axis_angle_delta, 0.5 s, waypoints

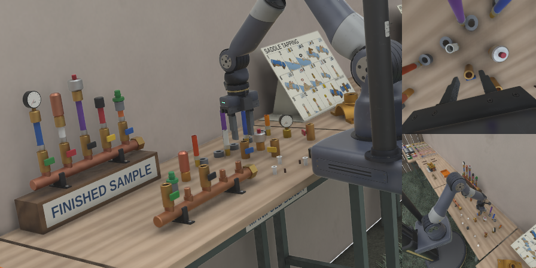R 511 84 76, 0 0 -100, -5 -100 0, 48. Base. Camera -971 1297 562, 79 -57 -24, -60 -79 -13

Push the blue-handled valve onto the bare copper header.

position: -0.2 0.1 -4.2; rotation: -0.10 0.27 -0.96 0.2
base: 0.0 0.0 0.0
